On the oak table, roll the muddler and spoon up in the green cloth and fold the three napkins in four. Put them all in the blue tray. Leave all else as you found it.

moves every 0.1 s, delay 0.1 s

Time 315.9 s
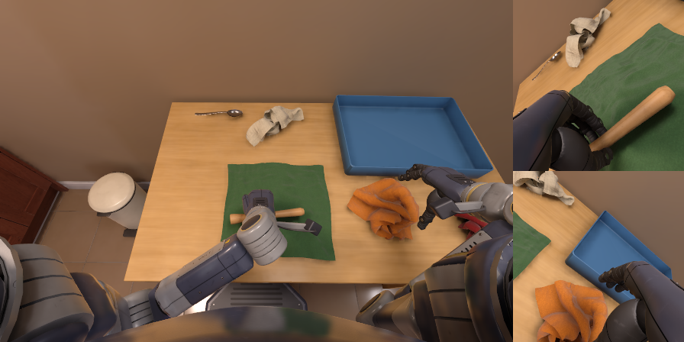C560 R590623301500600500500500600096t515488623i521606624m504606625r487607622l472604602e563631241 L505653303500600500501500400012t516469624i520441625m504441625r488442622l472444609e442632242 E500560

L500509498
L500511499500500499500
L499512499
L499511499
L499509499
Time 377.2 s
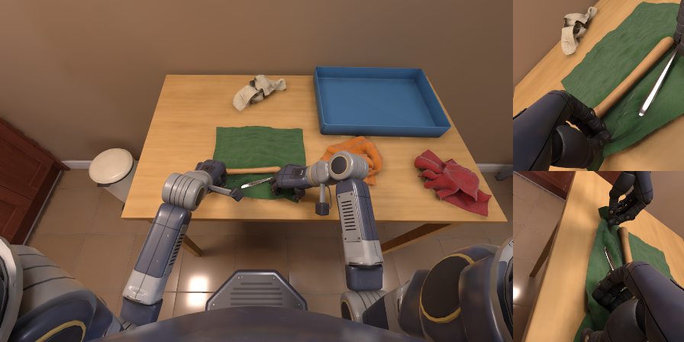C560 R523662323498600501406498534039t515520624i521573625m504574625r487572622l472574610e555632244 L472657328501600504483504402000t514449620i522447625m505446625r487451622l472448609e441631231 E500560

Rt502528492i499486497m500492498r500497500l501497500
Rt502522493i499488498m500493499r500497500l501497500
R500500499501500501500t501510497m500494500r500496500l500496500
Rt500506499i500494499m500494500r500495500l500494500
Rt500504500i500494499r500495500l500494500
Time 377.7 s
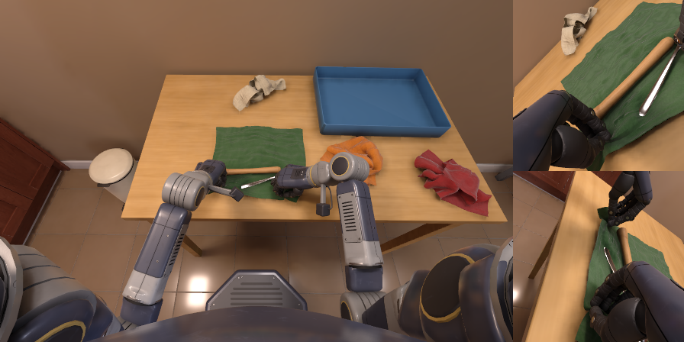C560 R523663323496600501406496534001t517546618i520560623m504564623r487566622l472568610e554632243 L472657328501600504483504402000t514449620i522447625m505446625r487451622l472448609e441631231 E500560

Rt500503500m500496500r500495500l500495500
Rt500502500i500494499m500497500r500495500l500496500
Rt499500500r500496500l500496500
Rt500502500i500493499m500498500r500497500
R500499499500500501500t500503499i500493498m500498500r500498500l500497500
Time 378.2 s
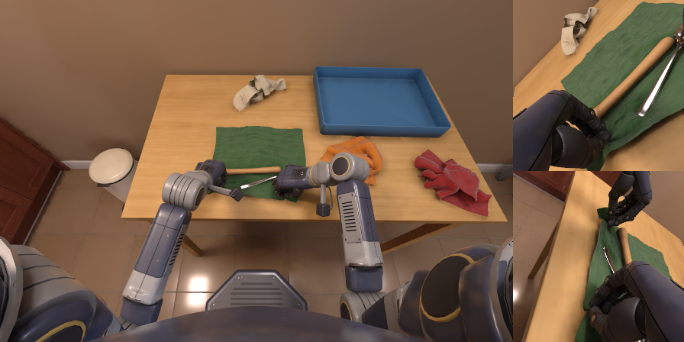C560 R523663323496600502406496534000t517546619i521559624m504559623r487558622l472560610e554632243 L472657328501600504483504402000t514449620i522447625m505446625r487451622l472448609e441631231 E500560

Rt501507498i500492498m500497500r500498500
Rt501513494i500489496m500496499r500498500l500498500
R501500499501500500500t501514494i499488496m500496499r500498500
Rt501515493i499487495m500496498r500498500l500498500
Rr500498500
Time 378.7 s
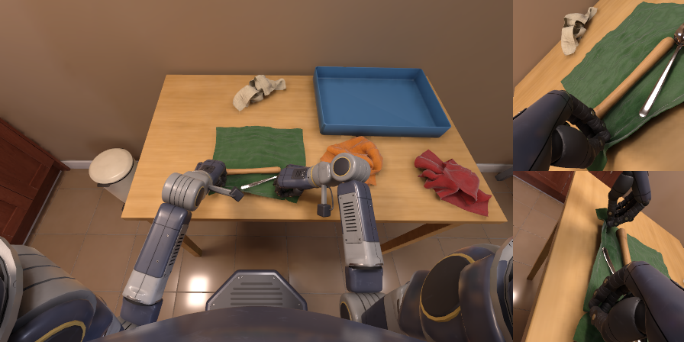C560 R523663323496600502406495534000t516548620i521557625m504556624r487556622l472557610e554632243 L472657328501600504483504402000t514449620i522447625m505446625r487451622l472448609e441631231 E500560

Ri499486495m501495499r500498500l500498500
hold
Rt502514493r500499500
R500498500t503515493i500486495m500495498r500498500l500498500
R500496500500501500500m500494498
R501495500500502500500i499486494
R502494500500503500500t502516492i498486494m500494497r500499500
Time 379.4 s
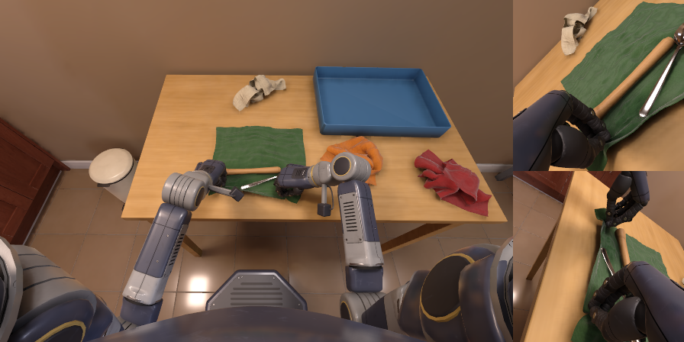C560 R523662323495600502406495535000t516548620i522556625m504555624r487552622l472554610e554632243 L472657328501600504483504402000t514449620i522447625m505446625r487451622l472448609e441631231 E500560

R502493500500503499500t503517492i499486494r500499500l501499500
R502492501500503499500
R502493501500503500500t503517492m501494497
R502494501500503500500m501493497r500499500
R501495500l500499500
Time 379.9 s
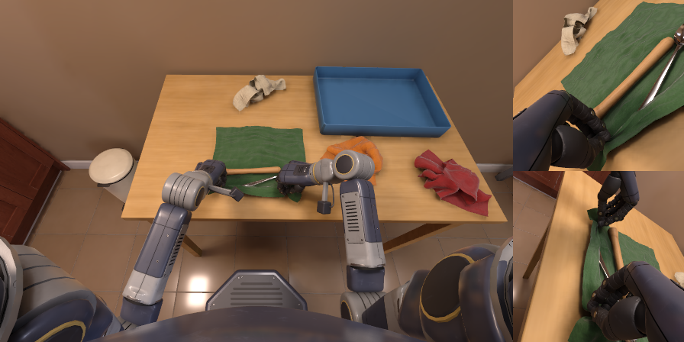C560 R524658324496600502409496540000t515550620i523554625m504555625r487551622l473553610e554632243 L472657328501600504483504402000t514449620i522447625m505446625r487451622l472448609e441631231 E500560

R501496500500501499500
hold
hold
hold
hold
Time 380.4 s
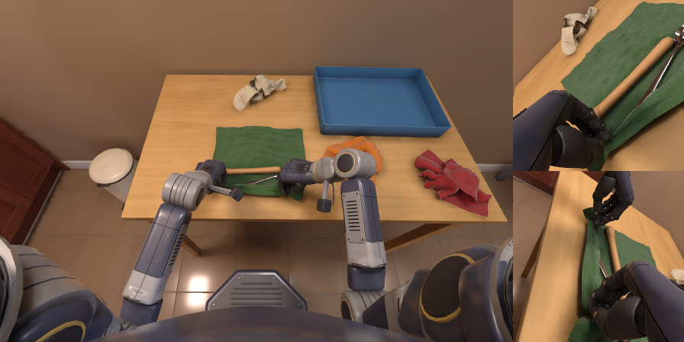C560 R525657324497600502409497542000t515550620i523554625m504555625r487550622l473552610e555632244 L472657328501600504483504402000t514449620i522447625m505446625r487451622l472448609e441631231 E500560

hold
hold
hold
hold
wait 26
R499496500500501500500 L500497500
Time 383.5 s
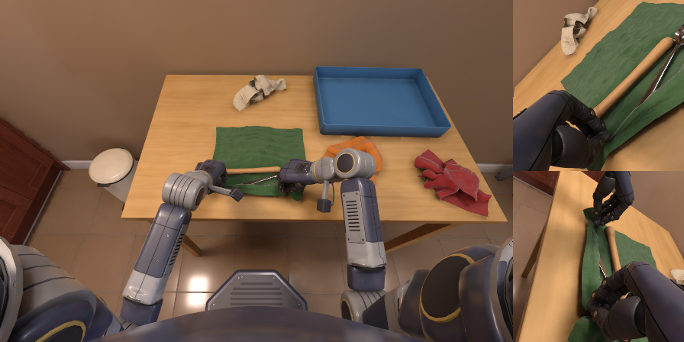C560 R525657324497600502409497542000t515550620i523554625m504555625r487550622l473552610e555632244 L472657328501600504483504402000t514449620i522447625m505446625r487451622l472448609e441631231 E500560

R499494502 L500495501499500500500
R500492503500501500500 L500492503498500500500
R500490504 L501491504498500501500
R499489506500502500500 L501491505497500501500
R499489507 L500491506497500500500
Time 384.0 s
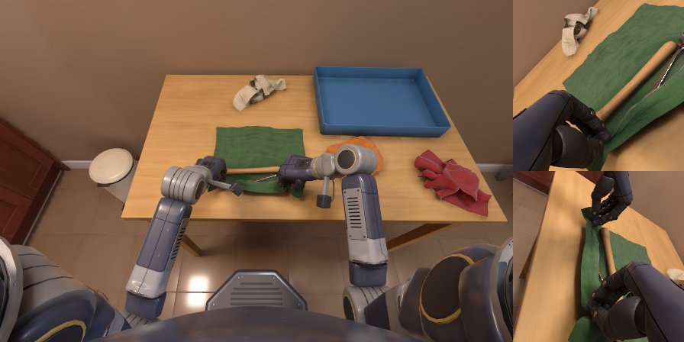C560 R524654326497600502410497544000t515550620i523554625m504555625r487550622l473552610e557632246 L472655330500600502483502402000t514449620i522447625m505446625r487451622l472448609e443631235 E500560

R499490507500502500500 L500491507497500500500
R499491507 L500492507497500501500
R500493508501501500500 L500493507497500501500
R500495509501502500500e509498510 L500495507497500501500
R500497509 L500497508497500500500
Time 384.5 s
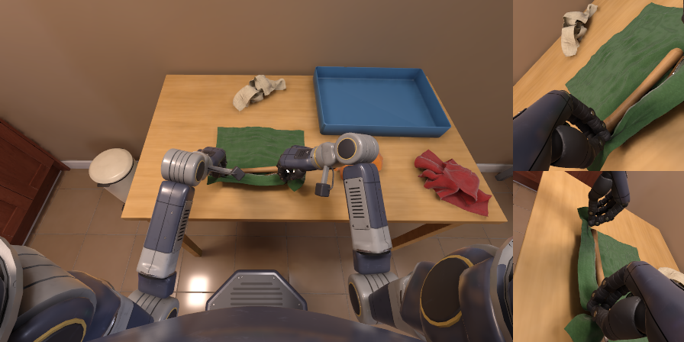C560 R524649330497600502412497547000t515550620i523554625m504555625r487550622l473552610e560632252 L472650334499600495483495402000t514449620i522447625m505446625r487451622l472448609e448632244 E500560

R501497510500501500500 L500498510497500500500
R500497511 L500498511497500501500
R499497512500501500500 L500497511497500501500
R499497513 L500498511497500501500
R500498513500501500500 L500498512497500501500
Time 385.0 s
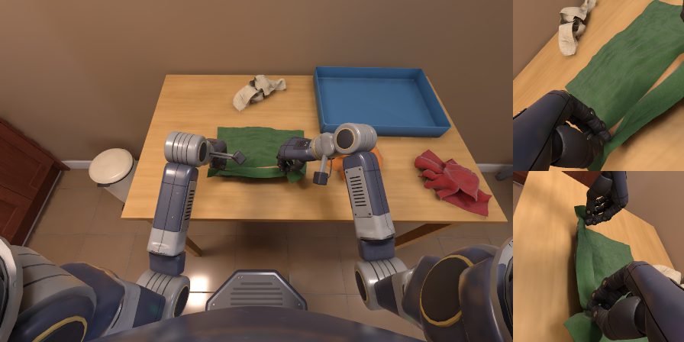C560 R524647337497600502413497548000t515550620i523554625m504555625r487550622l473552610e565630259 L472649339498599489483489402000t514449620i522447625m505446625r487451622l472448609e452632253 E500560

R500499512 L500498512497500500500
R500499511501501501500 L500499511497500500500
R500500511501502500500 L500500511497500501500
R500501512 L500501511497500501500
R500503513500501500500 L500503512497500500500
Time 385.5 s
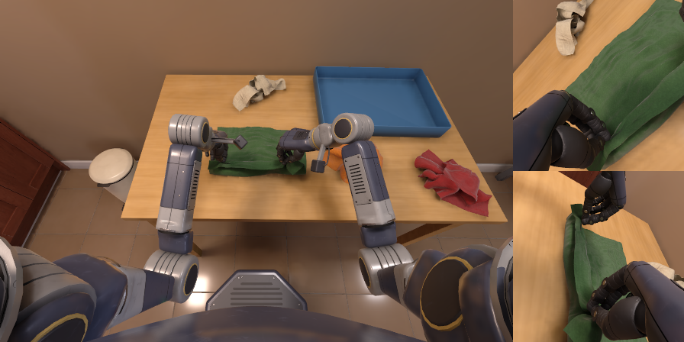C560 R524647344497600502414496550000t515550620i523554625m504555625r487550622l473552610e567628265 L472649346497598482483482403000t514449620i522447625m505446625r487451622l472448609e456630263 E500560

R500505513 L499504513497500500500
R500505513500501500500 L499504512497500501500
R499505513501502500500 L500504511497500501500
R500505511 L500505510498500501500
R500505509 L500505508498500500500
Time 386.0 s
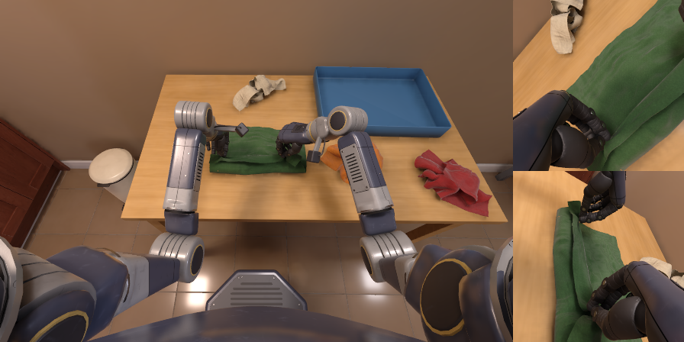C560 R524650352497600502415497552000t515550620i523554625m504555625r487550622l473552610e568626270 L472651353496597476483475405000t514449620i522447625m505446625r487451622l472448609e459627271 E500560

R500504506 L500503506
R500502503 L500502504499500500500
R500500501500501500500
hold
hold
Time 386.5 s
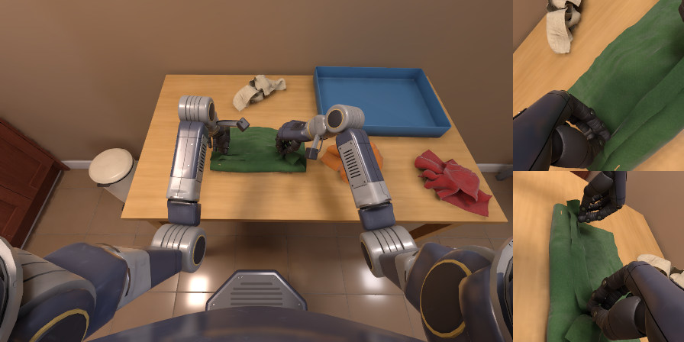C560 R524652355497600502415496553000t515550620i523554625m504555625r487550622l473552610e569625272 L472653356495596473483473405000t514449620i522447625m505446625r487451622l472448609e459625274 E500560

hold
hold
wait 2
R499501500 L499501500
R499504501 L499503501
R500506503 L500506502499500500500
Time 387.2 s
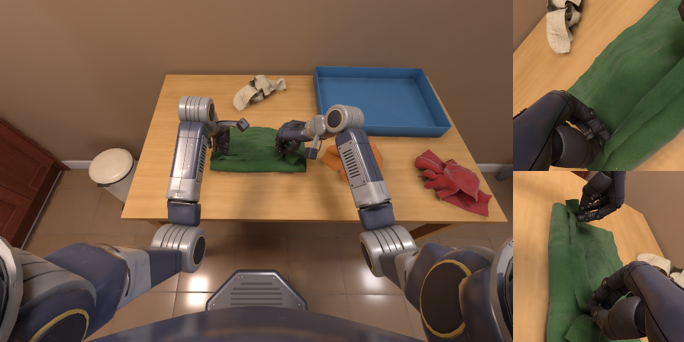C560 R524652356497600502416496553000t515550620i523554625m504555625r487550622l473552610e568625273 L472654356495596473483473405000t514449620i522447625m505446625r487451622l472448609e459625274 E500560

R500508504 L500508503
R500509504 L500508503499500500500
R500509504 L500508503499500501500
R500508504 L500507503
R499507503 L500506503499500500500
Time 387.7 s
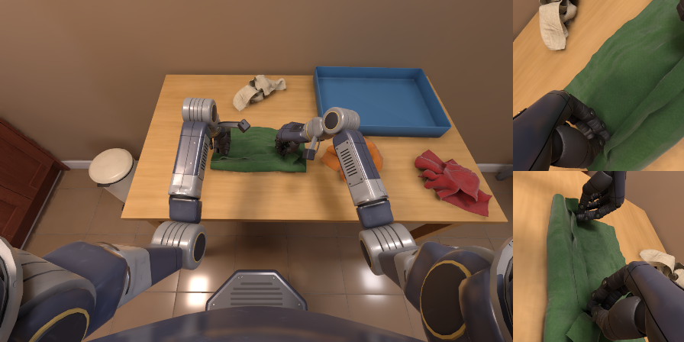C560 R524657358497600502416496553000t515550620i523554625m504555625r487550622l473552610e568625274 L472658358494596471483470406000t514449620i522447625m505446625r487451622l472448609e460624276 E500560

R499505502 L499505502
R500503501 L499503501
hold
L500500499
hold
hold
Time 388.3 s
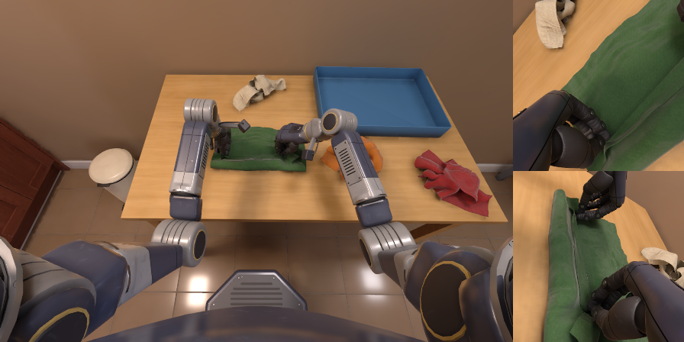C560 R524660360497600502416496553000t515550620i523554625m504555625r487550622l473552610e568624274 L472660360495595470483470406000t514449620i522447625m505446625r487451622l472448609e460624277 E500560

R500500499t503513494i497488495l500501500 Lt504487493i498512494r500499500
R500500500t501502499i498495498m500498499r500504500l499504500 L500499500t502498499i499505498m500501499r500495500l500496500
R501500500t500489503i499502500m500502500r500508500l500508500 L500499501501500500500t501511503i499498500m500497500r500492500l501494500
R502499500t500484504i499504500m500504500r500508500 L499500502t501515504i498494501m499495501r500492500l500493500
R502499500t500480504i500505500m500507500r500509500l500506500 L499500502501500500500t501517504i499493500m499493501r500492500l500492500
R502499500t500488502i500504500m500505500r500505500l500505500 L500499502502500500500t501510502i499495500
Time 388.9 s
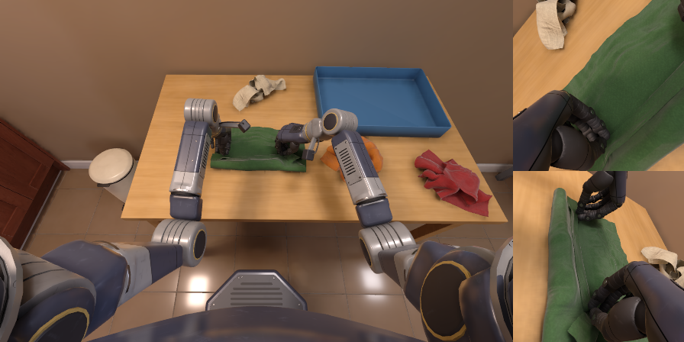C560 R525660360497600502416496553000t515543622i521557625m504557625r487557622l472558610e568624274 L472661360495595471483470406000t514457622i522445625m504444625r487444622l473443609e460624277 E500560

R502500500t500493500i500505500m500505500r500506500l500507500 L500499501t500506500i500495500m500496500r500495500l500494500
R502500500t500497500i500504500m500504500 L500500500501500499500t500503500m500497500r500496500l500496500
R501499500t500497500i500505500m500504500r500505500l500506500 L500500501t500504500i500496500m500496500r500496500l500496500
hold
Rt500498500
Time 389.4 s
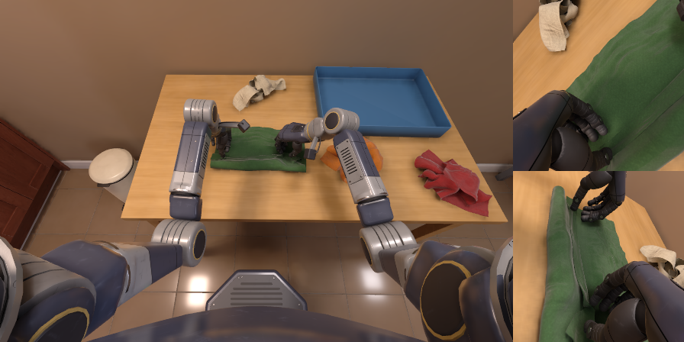C560 R526660361497600502416496553020t515529624i521564625m504565625r487565622l472567610e568624275 L472661362495596473483472405016t515469624i521437625m504437625r487436622l472435609e460624277 E500560

R500500499m500501500
hold
hold
R500495499t500499500i500502500m500501500r500501500l500501500 L499495499501500500500t500501500i500499500r500499500l500499500
R500491500t500497500i500503500m500502500r500502500l500502500 L499491500502500500500t500502500i500498500m500499500r500498500l500498500
R500488500500501500500m500502500r500502500 L500488500502500500500
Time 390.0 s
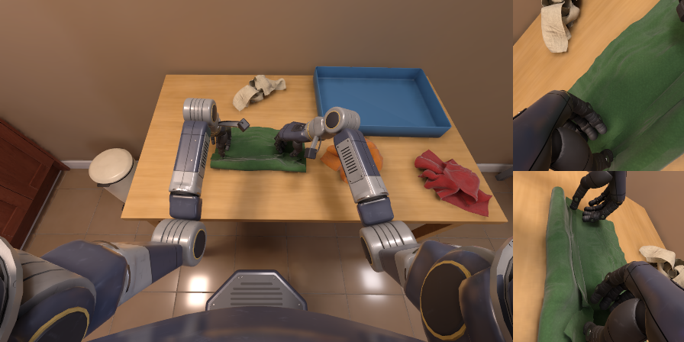C560 R526659361497600502416496553025t515527624i521567625m504567625r487567622l472569610e569624275 L472659362495596474483473405021t515471624i521435625m504435625r487435622l472433609e459624277 E500560

R500486499500502500500t500497500i500502500m500503500r500503500l500503500 L501485500502500500500t500502500m500498500r500498500l500498500
R500485500500502500500 L500484500503500499500i500499500
R501486500500503500500t500498500i500502500m500502500r500502500 L500485500503500499500t500502500i500498500m500498500r500499500l500498500
R501487499500503500500 L500486499503500499500r500499500
R501488498500504500500m500501500r500501500l500501500 L500487497504500499500t500502500m500498500r500498500l500498500
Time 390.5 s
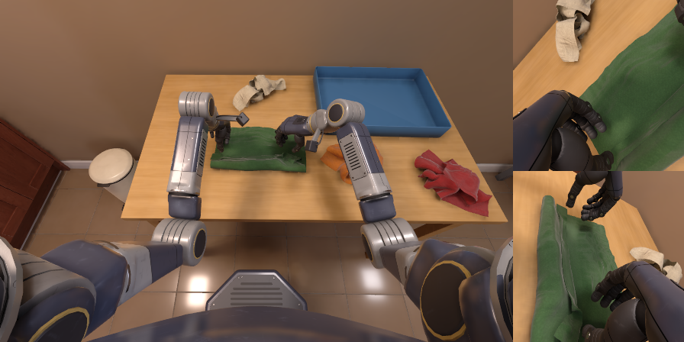C560 R526652361497600502418496557031t515523624i521570625m504570625r487571622l472573610e569623276 L472652363496598479483478404026t515473624i521433625m504433625r487432622l472430609e460624277 E500560

R501489496501507501500 L501489494506500499500i500499500
R502489493502509502500t500499500i500501500m500501500r500501500l500502500 L501490492507500499500t500502500i500499500m500498500r500498500l500498500
R503489490502512503500 L501489489508500499500i500499500
R503490489503514503500t500498500i500502500m500501500r500501500 L501489487510500499500t500502500i500498500m501498500r500499500l500498500
R503490487504515503500m500501500 L502490486511500498500r500499500
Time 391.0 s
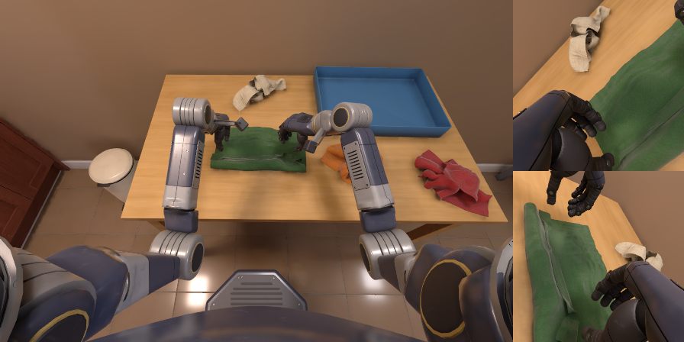C560 R527646358494600506429492570034t515522624i522571625m504571625r487572622l472574610e568626271 L473646359498600492483492402030t515476624i521431625m504430625r487430622l472428609e458627271 E500560

R503490486504517503500m500501500r500501500l500501500 L502491485510500498500t500502500i500498500m500498500r500498500l500498500
R504490486505517503500 L502491484510500498500
R504491486505517503500m500501500r500501500 L502492484511500498500t501502500i500498500m500498500r500498500
R503493486505516503500 L502492484510500498500m500499500
R502494487505515502500t501499500i499501500m500501500r500501500l500501500 L502493485509500498500t500502500i500498500m500498500r500498500l501498500
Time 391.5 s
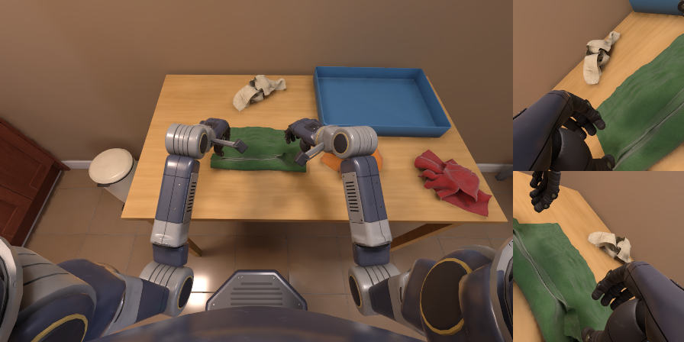C560 R530641352492598517456481588037t514521624i522573625m504573625r487573622l472575610e561631256 L475641352502599513483513402035t515478624i521428625m504428625r487427622l472426609e453631256 E500560

R502494488504513501500 L502495488508500498500t500502500m500499500
R502495490503511501500t500498500i500501500m500501500r500501500l500501500 L501496490507500499500t500502500i500498500m500498500r500498500l500498500
R501496493502508501500t500499500 L501497492505500499500
R500497495502505500500 L501498495
R500499497501502500500 L500499497501500500500
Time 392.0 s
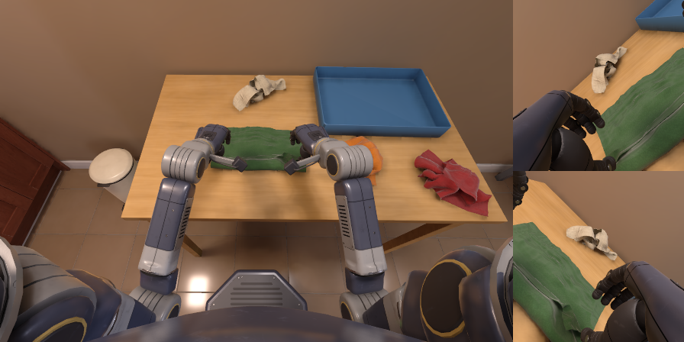C560 R531638347494597525476474594039t515520624i521574625m504574625r487574622l472576610e555632244 L476638348505597525483526405039t515480624i521426625m504426625r487425622l472424609e448632245 E500560

hold
hold
hold
Lt504499501i500496500
R500500499 Lt529484498i501480499m500487503r500495501l500499500
Lt549463486i503459493m500462501r499476501l498492499
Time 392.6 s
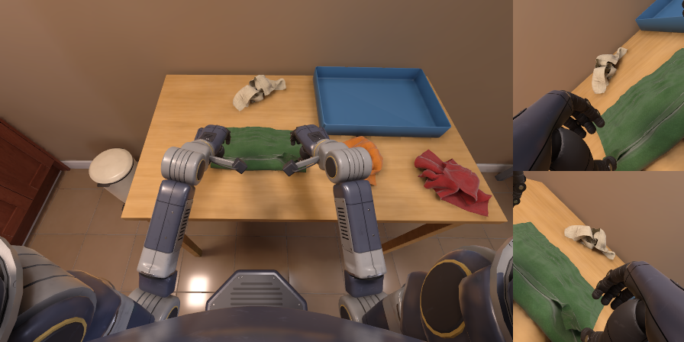C560 R531638347494597525477474594039t515520624i521574625m504574625r487575622l472576610e554632243 L476638347505596526483526405041t517480625i521423625m504425625r487425622l472424609e448632244 E500560

Lt548444468i504443478m500440490r497455494l494479495
Lt521436456i504457478m500441479r496443480l490465485
Lt493447460i502476483m501464482r497456477l491465479
Lt488471477i501491492m501486490l495478485
Lt488487491i501493493m500491491r499491492
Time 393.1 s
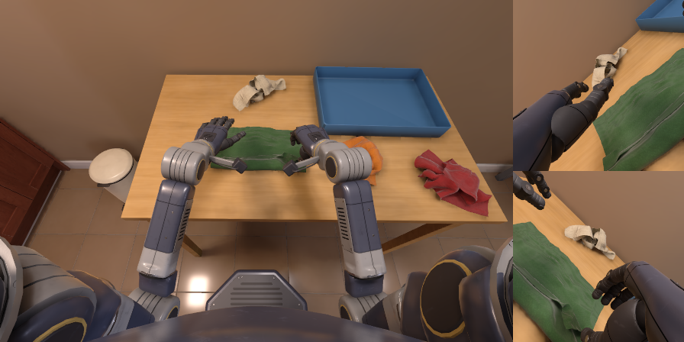C560 R531638347494597525477474594039t515520624i521574625m504574625r487575622l472576610e554632243 L476638347505596526483526405030t565403578i526362603m504354610r483361604l462385593e448632244 E500560

Lt494496498r499496495l499495494
Rt504502501i500505501m500501500 Lt496498500
Rt529516498i501520500m500513503r500505500l500501500
Rt549537486i503541493m500535502r499523501l497510498 Lt499500501r500501500
Rt548556468i505557477m500558491r497542495l493525493 Lr500501500l499500500
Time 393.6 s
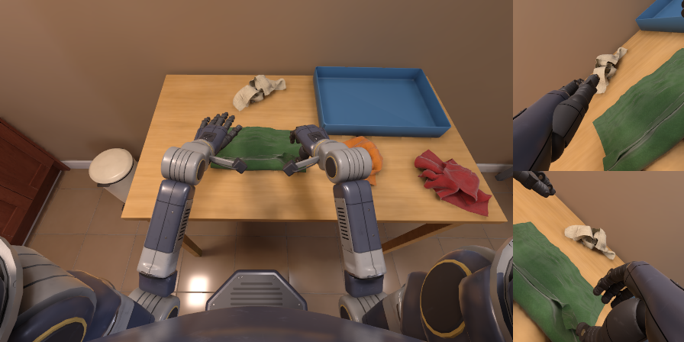C560 R531638347494597525477474594042t532527625i522586626m504581627r487577622l472577610e554632243 L476638347505596526483526405029t556396574i527357597m504347602r482358601l461378585e448632244 E500560

Rt521564456i504544477m501559479r496554483l490538482 Lr500497496l500500501
Rt493553460m501538481r497542480l491536478 Lt501500500
Rt489529477i501509492m501517488l495521484
Rt488513491i501507493m500508492r499510491l498508491 Lt499500500
Rt493504499m500507493r499506494l499502497 Lt497499500
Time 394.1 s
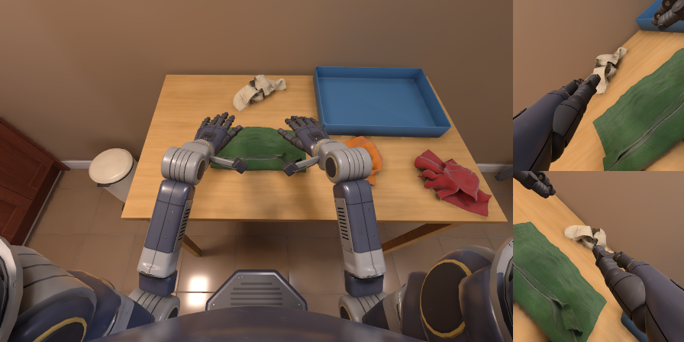C560 R531638347494597525477474594026t561601574i526639601m504647608r483638604l461621588e554632243 L476638347505596526483526405030t557397574i527357597m504347602r483358602l460378586e448632244 E500560

R499502497501500500500r500505496 L501502498501500500500t496499500l500500499
R496507494502500501500i500501499l500501499 L501507495502501500500t496499500
R494512491503500501500t501500500r500502498 L501512491503502499500t501501500
R492515489505500501500 L502516488505502499500
R490518488506499501500 L502519487506503499500
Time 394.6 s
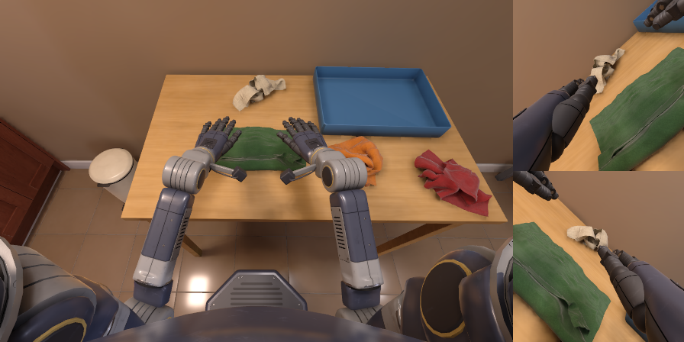C560 R529642344493595529477470593029t557604574i527644597m504653602r483644598l460623585e551632237 L476642345506595529482530406029t554396574i527357597m504347602r483358602l460378585e445632239 E500560

R489521487506499501500t499500500 L502521487506503499500t501500500l500500501
R490522487505499501500e483491470 L503522487506502499500
R490522487505499502500 L503522487505502498500
R491521489505500502500 L503521488505503498500
R492520490504500501500t497501500 L502520490504502499500e489494487
